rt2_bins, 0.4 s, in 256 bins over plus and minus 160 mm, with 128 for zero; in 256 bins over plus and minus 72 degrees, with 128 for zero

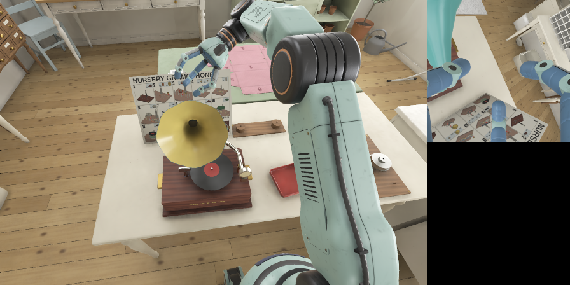R 545 208 382, -39 76 -51, 77 58 28, 60, tips 0 -43 147, 31 18 147, -31 18 147. Base. Head -8 54. Camera 43 199 759, 58 -8 -81, -14 -99 0

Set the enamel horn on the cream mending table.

0 134 95 57 148 156 108 166 128 132 128 127 128 128 129 128 128 128 128 128 128 128
